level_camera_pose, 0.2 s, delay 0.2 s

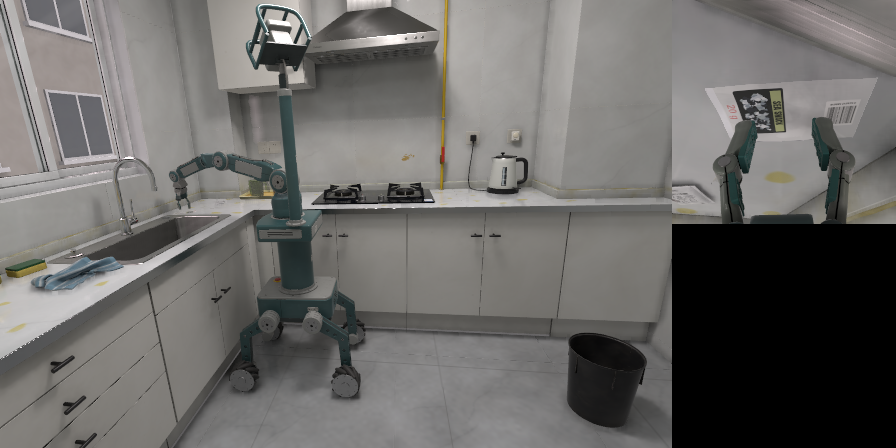R -909 401 2011, -6 97 23, -97 0 -25, 40. Base. Camera 1236, -1 26 96, 100 5 0
R273600753494597523403500475040 B500500500

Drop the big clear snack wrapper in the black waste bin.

R273602754493597523403499474040
